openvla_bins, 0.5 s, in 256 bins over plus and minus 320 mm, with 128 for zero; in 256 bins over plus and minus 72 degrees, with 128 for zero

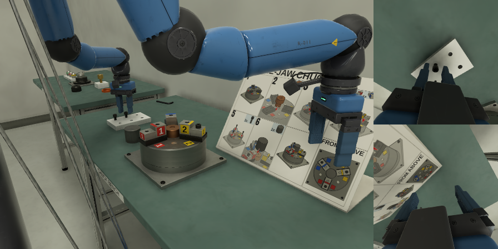R 296 50 562, 3 93 36, 5 35 -93, 94. L -264 -62 1157, 3 93 36, 97 6 -24, 34. Base. Camera 398, -3 -93 -35

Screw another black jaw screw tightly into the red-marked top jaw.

128 128 128 128 128 128 255 128 130 129 128 128 128 0 128 128 128
